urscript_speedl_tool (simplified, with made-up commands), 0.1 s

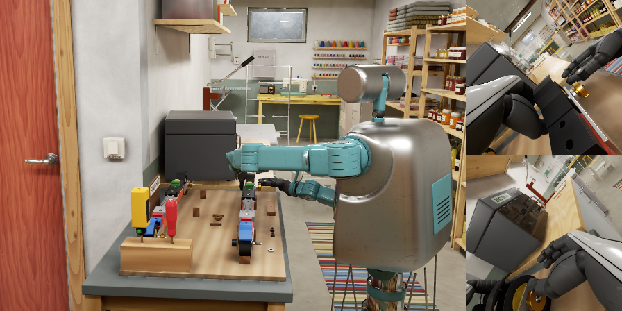R 126 543 1990, -100 -1 6, 5 18 98, 32, tips 18 25 124, 24 72 126, 6 72 126. L 42 544 1952, 1 94 34, -6 34 -94, 7, tips 16 -32 124, 17 -63 125, 6 -45 63. Base. Camera 1495, 0 21 98, 100 -1 0

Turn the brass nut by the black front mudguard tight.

right: speedl(in_tool([-0.047, 0.003, 0.002, 0.00, 0.00, 0.00]), a=5)
right: rq_move(170)
right: set_thumb([-0.013, -0.007, -0.002])
right: set_index([0.000, 0.000, 0.000])
right: set_middle([0.000, 0.000, 0.000])
left: speedl(in_tool([0.000, 0.000, 0.000, 0.00, 0.00, 0.00]), a=5)
left: rq_move(255)
left: set_thumb([0.000, 0.000, 0.000])
left: set_index([0.000, 0.000, 0.000])
left: set_middle([0.000, 0.000, 0.000])
set_base([0.000, 0.000, 0.00])
